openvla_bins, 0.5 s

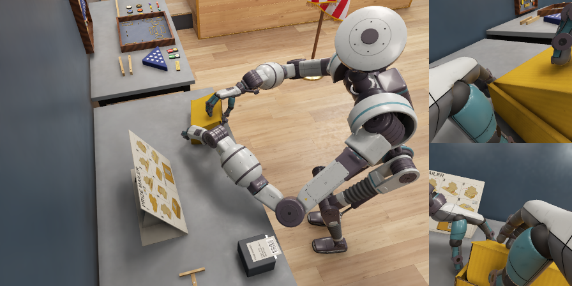R 14 -142 1741, -37 89 28, -89 -25 -37, 52, tips 20 22 153, 30 94 154, 6 94 154. L -77 -19 1746, 5 31 95, 92 36 -17, 100, tips 22 2 154, 29 -121 154, 6 -118 154. Base. Camera 1303, -2 -69 -72

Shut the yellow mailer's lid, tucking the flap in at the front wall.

130 132 132 128 120 135 105 130 129 129 128 128 128 128 128 128 128 128 128 128 128 128 209 128 128 128 128 129 128 128 128 128 128 128 128
